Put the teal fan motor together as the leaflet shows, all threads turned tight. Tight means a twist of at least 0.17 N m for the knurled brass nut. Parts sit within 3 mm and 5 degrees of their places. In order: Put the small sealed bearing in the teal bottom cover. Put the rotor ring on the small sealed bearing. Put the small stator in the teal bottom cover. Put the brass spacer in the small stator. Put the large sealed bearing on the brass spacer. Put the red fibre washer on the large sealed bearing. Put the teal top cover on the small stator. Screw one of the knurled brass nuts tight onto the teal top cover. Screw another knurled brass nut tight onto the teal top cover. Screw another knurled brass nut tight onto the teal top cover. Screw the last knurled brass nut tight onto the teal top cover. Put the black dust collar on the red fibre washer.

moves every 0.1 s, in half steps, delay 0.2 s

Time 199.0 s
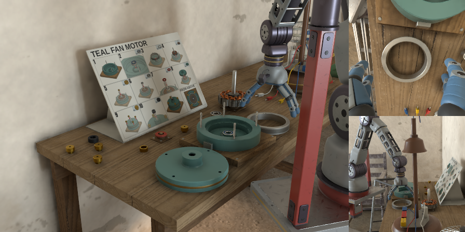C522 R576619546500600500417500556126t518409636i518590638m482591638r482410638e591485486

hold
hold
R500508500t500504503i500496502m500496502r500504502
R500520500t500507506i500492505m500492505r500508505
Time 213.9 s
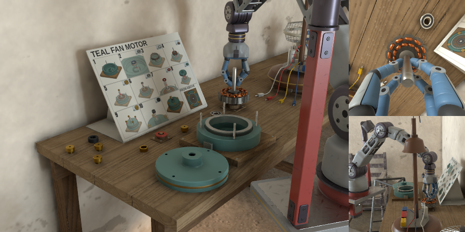C522 R554609594500600501401500512008t518488645i518513646m482504645r482495645e580505513

R488442445
R485454428
R483456418497498500500
R483460416
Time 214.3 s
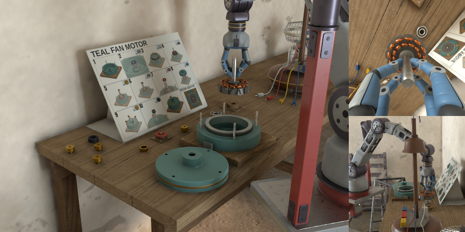C522 R552599586500600501401500512008t518488645i518513646m482504645r482495645e581498506

R482464414497498500500
R480464413
R482464414497498500500
R483466413
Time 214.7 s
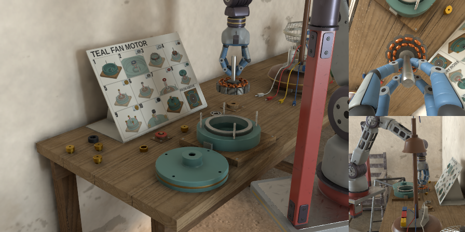C522 R548593568500600501401500510008t518488645i518513646m482504645r482495645e582489491

R483468413496498502500
R482470411
R482472411497498500500
R480474413
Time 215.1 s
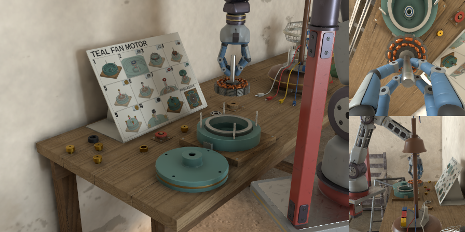C522 R544587547500600501400500509008t518488645i518513646m482504645r482495645e586480473

R480476413497498500500
R482480414
R485488423496498502500
R487498435
